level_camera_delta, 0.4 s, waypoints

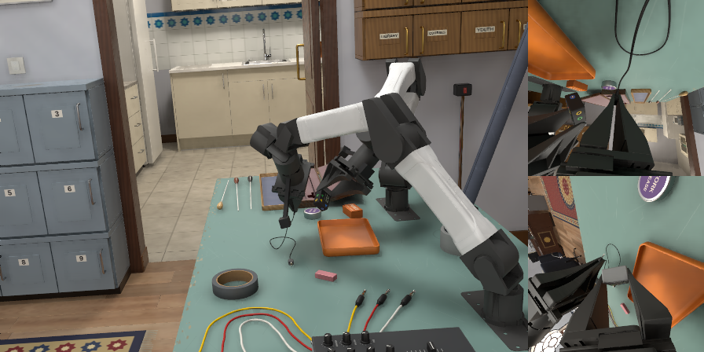R 127 416 1320, -69 70 -16, 66 71 25, 34. L 47 445 1287, 17 69 70, -94 -10 33, 6. Camera 523, -2 27 96, 100 7 0

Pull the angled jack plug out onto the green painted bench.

R518512490441527475490 L498540524495481494494
